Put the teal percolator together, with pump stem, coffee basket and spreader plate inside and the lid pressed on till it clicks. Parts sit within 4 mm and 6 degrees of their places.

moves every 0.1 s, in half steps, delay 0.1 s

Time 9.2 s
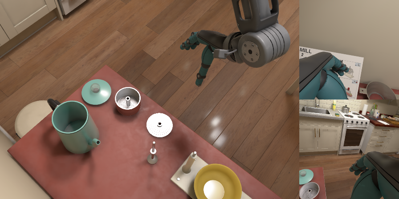C562 R532653356465593492475499597096t515488623i521606624m504606625r487607622e537549396 L585646248440576522531497595096t515512623i521394624m504394625r487393622e698660266

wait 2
R500502500498502499500
R499504498495508497500
R499506496490512495500
R498508494486516494500
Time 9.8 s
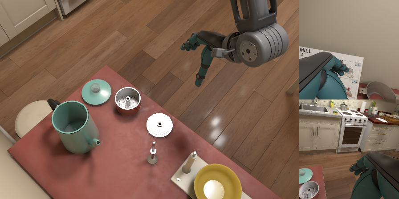C562 R532654356466594490479502598096t515488623i521606624m504606625r487607622e537549397 L585646248440577522532497595096t515512623i521394624m504394625r487393622e698660266

R500510492483520490500e504512528
R502514487478524488500e506514529
R503516480473528487500e505522538
R506518471468534482500e504532545
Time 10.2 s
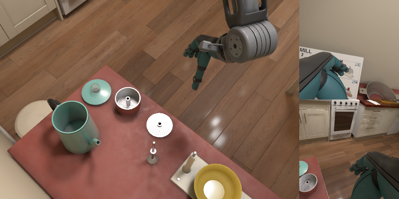C562 R532657353471594481496518598096t515488623i521606624m504606625r487607622e538552403 L585646248440577522532497595096t515512623i521394624m504394625r487393622e698660266

R511518459462540477500e505538546
R519518443455544473500e506546544
R527514428448550469500e508552541
R533508413444556466500e505554538
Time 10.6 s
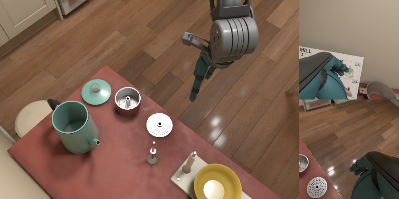C562 R536661342478589461531544584096t515488623i521606624m504606625r487607622e539560412 L585646248440577522532497595096t515512623i521394624m504394625r487393622e698660266

R539496404445560462500e502554530
R542484401446562457500e504550522
R542472399449562454500e502544516
R536462400452564449500e501542512
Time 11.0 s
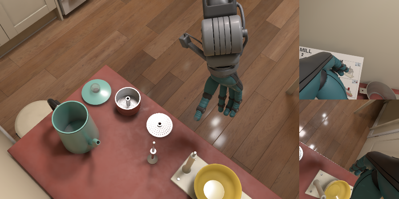C562 R544658320477575438575554538096t515488623i521606624m504606625r488607622e540572419 L585646248440577522532497595096t515512623i521394624m504394625r487393622e698660266

R528452402453568445500e503542510
R519442407456570440500e503538512
R511434414458570433500
R496430422461570430500
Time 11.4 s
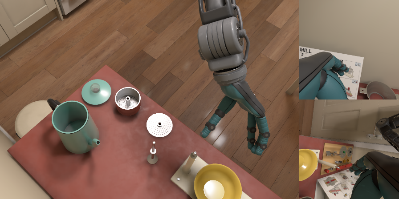C562 R549647299471563428596519478096t515488623i521606624m504606625r488607622e540581421 L585646248440577522531497595096t515512623i521394624m504394625r487393622e698660266

R483430432462570426500
R469432442463568421500
R454438455464568419500
R443446466466568416500e506550500
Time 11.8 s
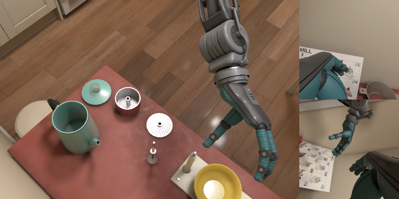C562 R543632285467561428564458436096t515488623i521606624m504606625r488607622e541589422 L585646248440577522532497595096t515512623i521394624m504394625r487393622e698660266

R436458479467568414500e505546496
R431468491468566416500e505544496
R430486503470564417500e507546496
R432500515471564419500e509546493
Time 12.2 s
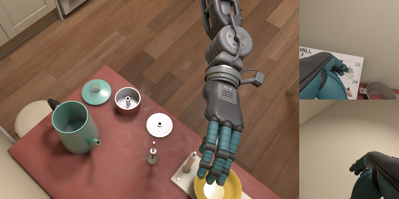C562 R529624282471564429490424436096t515488623i521606624m504606625r488607622e542598422 L585646248440577522531497595096t515512623i521394624m504394625r487393622e698660266

R434514523471564421500e507540494
R442528531474562424500e506538492
R453540538477560427500e508538491
R463548544481560433500e507538490
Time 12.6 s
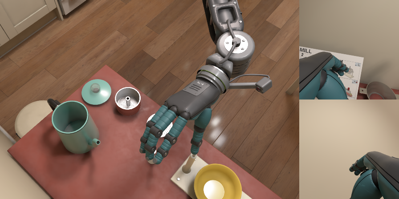C562 R515628287475565428425440473096t515488623i521606624m504606625r488607622e543607420 L585646248440577522531497595096t515512623i521394624m504394625r487393622e698660266

R473550545485558440500e507534488
R484552546489554447500e507532488
R493550548494550456500e505528488
R499544548498546463500e505526488
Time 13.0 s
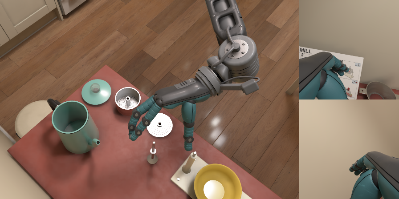C562 R510639297474568431404478515096t515488623i521606624m504606625r488607622e545614418 L585646248440577522532497595096t515512623i521394624m504394625r487393622e698660266

R503534547502542470500e504522486
R504526545505538476500e502518487
R506520542507534481500e501514487
R509516537509528487500e499512488
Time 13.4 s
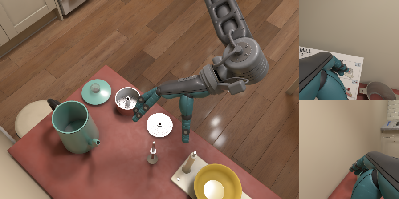C562 R511646308469574441410498544096t515488623i521606624m504606625r488607622e546619416 L585646248440576522532497595096t515512623i521394624m504394625r487393622e698660266

R509510533510524491500e497510490
R509506531508520491500
R506504527509516493500
R507504523509514495500
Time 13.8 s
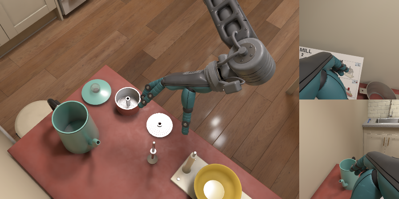C562 R513648315465580451419501558096t515488623i521606624m504606625r488607622e545621414 L585646248440577522532497595096t515512623i521394624m504394625r487393622e698660266

R505502517505510496500
R503500512503508497500
R502500508504506499500
R501500502
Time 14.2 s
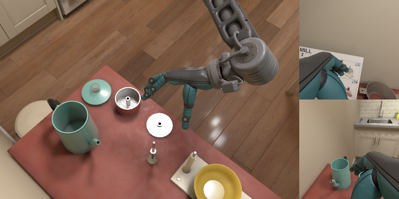C562 R514649319464583457423500564096t515488623i521606624m504606625r488607622e546622413 L585646248440576522532497595096t515512623i521394624m504394625r487393622e698660266

hold
hold
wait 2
Ri499500500m500493500r500499500
Ri497500500m500467494r500480501
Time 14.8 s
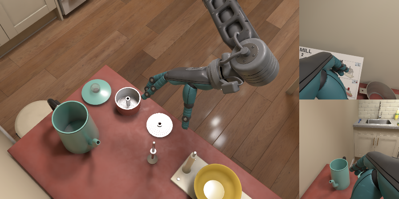C562 R514649319464583457424500565096t515488623i521606624m504606625r488607622e546622412 L585646248440577522532497595096t515512623i521394624m504394625r487393622e698660266

Ri495500500m501445473r501448487
Ri495500500m502450457r502438457
Rm502473461r502459447
hold
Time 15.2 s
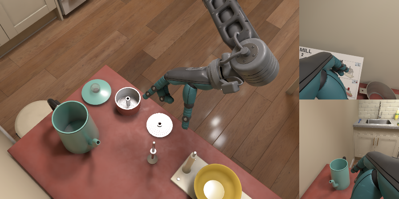C562 R514649319464583457424500565073t515488623i516605624m505547591r489544593e546622412 L585646248440577522532497595096t515512623i521394624m504394625r487393622e698660266

Rm500497492r501498487
Rm500499495r500500495
Rm500500496
R501504502t500509502i500485502
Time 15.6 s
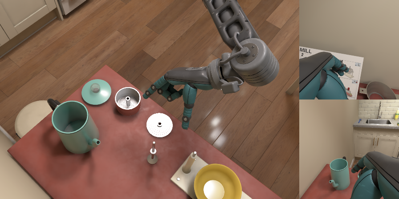C562 R514649319464583457424500565071t515488623i515605624m506543577r490539569e546622412 L585646248440577522532497595096t515512623i521394624m504394625r487393622e698660266

R502512501t500512502i500483502e499494504
R503524503t500513501i500485501
R505536509t500510500i500489500
R510550512t500509500i500489500
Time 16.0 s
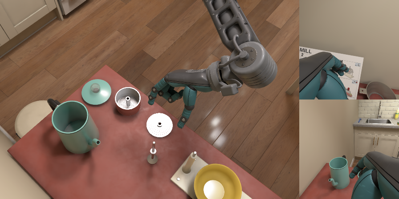C562 R514651320464583457424500565052t515499625i515589626m506543574r490540566e546622413 L585646248440576522532497595096t515512623i521394624m504394625r487393622e698660266

R510558512t500510500i500489500
R509558508t500510500i500489500
R503552503t500509500i500487500
R499542498t500509500i500494500
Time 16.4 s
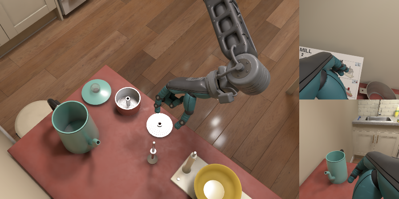C562 R516664322464583457424500565031t515513625i515574626m506543574r490540566e549624416 L585646248440577522532497595096t515512623i521394624m504394625r487393622e698660266

R495528495t500509500i500494500
R495516495t500510499e497502497
R497506497t500506499i501490498r500500499
Rt500502500i500499500
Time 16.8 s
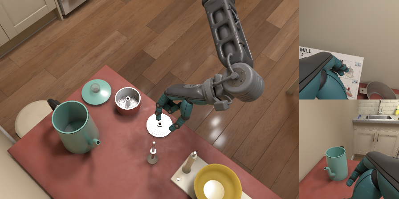C562 R515670321464583457424500565016t515524624i515566626m506543574r490540566e550626415 L585646248440577522531497595096t515512623i521394624m504394625r487393622e698660266

Rt500505499i500495498
Rt501515496i502488496m500500497r500500497
R500504500t500502500i500503500m500501500r500500501
R500512500m500500501
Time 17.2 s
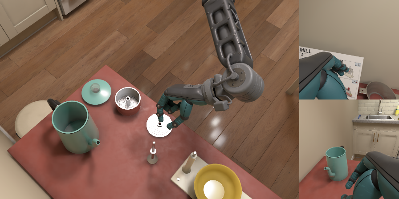C562 R515670321464583457424500565001t516534622i517556623m506543573r490540564e550626415 L585646248440577522532497595096t515512623i521394624m504394625r487393622e698660266

R498524499
R495536495i499504501
R489544491
R485546484
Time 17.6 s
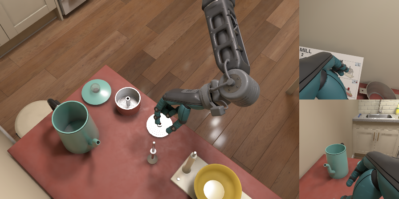C562 R514676320464583457424500565012t515528624i515566625m506544574r490540566e551628414 L585646248440577522532497595096t515512623i521394624m504394625r487393622e698660266

R484544480
R484540480
R484536482
R487530485
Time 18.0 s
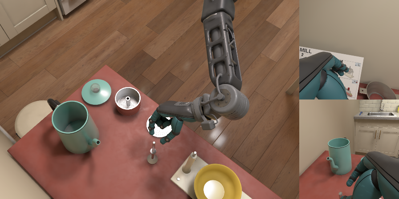C562 R511686316464583457424500565012t515528624i515566625m506544574r490540566e553634410 L585646248440577522531497595096t515512623i521394624m504394625r487393622e698660266

R490524488
R493516491498498501500
R496510495
hold
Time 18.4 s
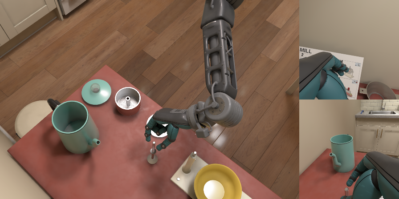C562 R509690314464583457423500564012t515528624i515566625m506544574r490540566e554637407 L585646248440577522531497595096t515512623i521394624m504394625r487393622e698660266

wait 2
Rt500504500i500496500
Rt500506500i500495500
Ri500495500
Rt500504500i501495500
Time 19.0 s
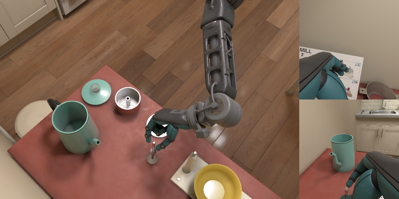C562 R509691314464582456423500564008t515531624i515563626m506543574r490540566e555638407 L585646248440577522532497595096t515512623i521394624m504394625r487393622e698660266

Rt500504500i501495500
Rt500504500i501494500
Rt499504500i500495500
Ri500494500
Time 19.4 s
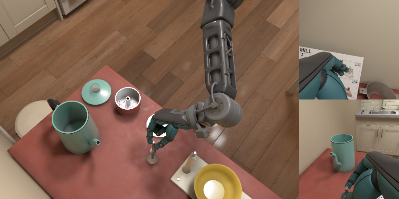C562 R509691314464582456423500564000t515535624i516558626m506543574r490540566e555637407 L585646248440577522532497595096t515512623i521394624m504394625r487393622e698660266

Rt500504498i500496498m500500499r500500499
Rt501507497i501492496m500500497r500500497
Rt501508497i501494497
Rt501509498i501492498m500500497r500500497
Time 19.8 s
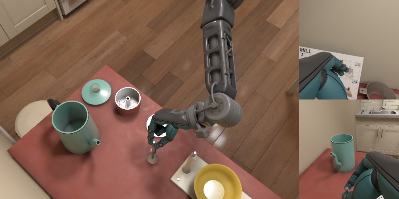C562 R509690314464582456423500564000t515537624i516555626m506544573r490540565e555637407 L585646248440577522532497595096t515512623i521394624m504394625r487393622e698660266

Rt501508498m500500497r500500497
R500494500m500500497e493494498
R498484501m500500497r500500497
R494470502
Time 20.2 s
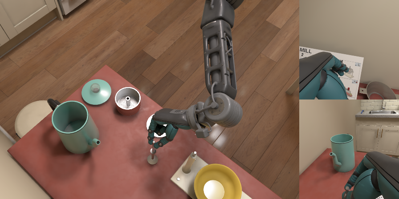C562 R509690314464582456423500564000t515538624i516555626m506544569r490540561e554637407 L585646248440577522532497595096t515512623i521394624m504394625r487393622e698660266

R492458502m500500497r500501497
R485444504
R475434507
R462426511m500501498r500501499e474460512
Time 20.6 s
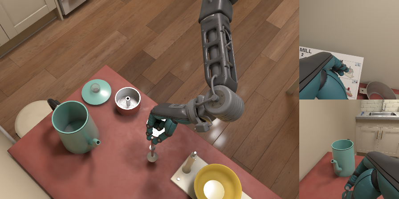C562 R507681314464582456423500564000t515538624i516555626m506544566r490541558e552634409 L585646248440577522532497595096t515512623i521394624m504394625r487393622e698660266

R448420515e470450513
R435420521500502500500e473448514
R427424523e475448515
R422430524
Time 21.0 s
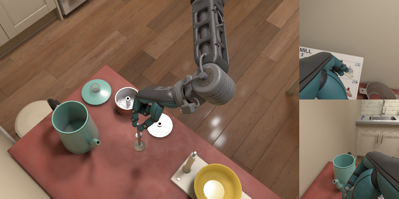C562 R496665318464582457424500564000t515538624i516555626m506545564r490542557e546624412 L585646248440576522532497595096t515512623i521394624m504394625r487393622e698660266

R417434524
R415442524
R412448527
R410454528
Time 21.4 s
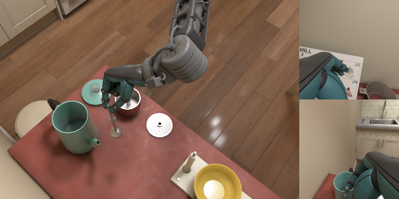C562 R478651323464583457424501565000t515538624i516555626m506545564r490542557e542614414 L585646248440576522532497595096t515512623i521394624m504394625r487393622e698660266

R410462528e488478495
R418474526
R426484523
R438498518
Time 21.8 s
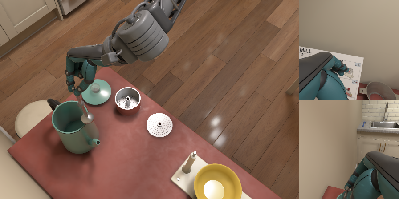C562 R461643328464583457424501565000t515538624i516555626m506545564r490542557e540610413 L585646248440576522531497595096t515512623i521394624m504394625r487393622e698660266

R452508514
R468514511
R483516505
R494512502
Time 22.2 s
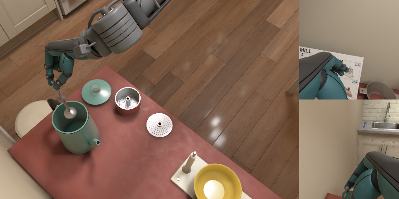C562 R449643332464583457424501565000t515538624i516555626m506545564r490542557e539612410 L585646248440577522531497595096t515512623i521394624m504394625r487393622e698660266

hold
hold
R500500500
R500502500
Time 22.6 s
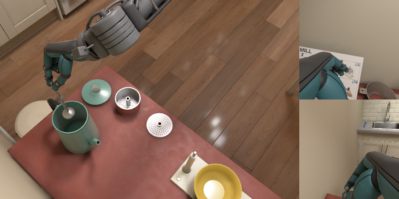C562 R447645333464583457424500565000t515538624i516555626m506545564r490542557e539613410 L585646248440577522532497595096t515512623i521394624m504394625r487393622e698660266

R500510500501500502500
R502520501501500504500
R502530501
R500534500
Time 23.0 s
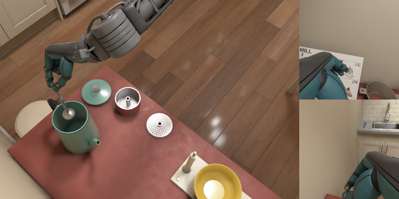C562 R448647333463582457424499565000t515538624i516555626m506545564r490542557e540613410 L585646248440577522532497595096t515512623i521394624m504394625r487393622e698660266

R500546500
R500560500e507518494
R501572498e508522491
R499576498e509528489
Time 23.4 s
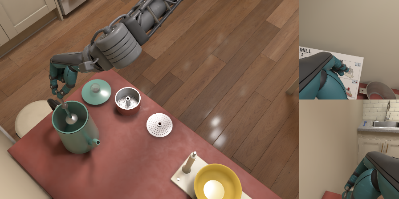C562 R448657333463582457424499565000t515538624i516555626m506545564r490542557e541617410 L585646248440577522532497595096t515512623i521394624m504394625r487393622e698660266

R500578500
R500572500
R500564500t502507498i502491496
R500558500
